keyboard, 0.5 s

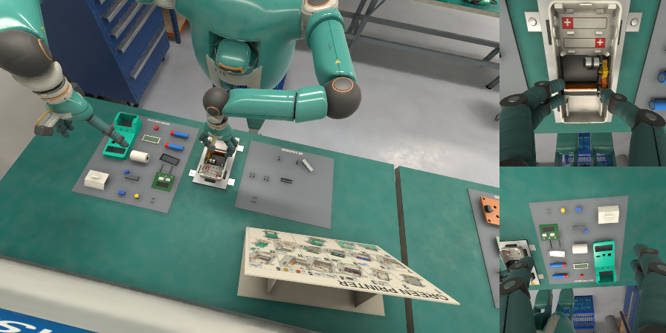R -349 528 342, 0 100 0, -98 0 22, 126, tips 0 -75 146, 12 74 147, -12 74 147. L -52 712 431, -2 100 1, -97 -2 26, 47, tips 0 32 146, 12 -31 147, -12 -33 146. Base. Camera 761, 7 89 46, 100 -8 0

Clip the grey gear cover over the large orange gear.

L> r22 w1 z3 thumb 0 1 0 index 0 -1 0
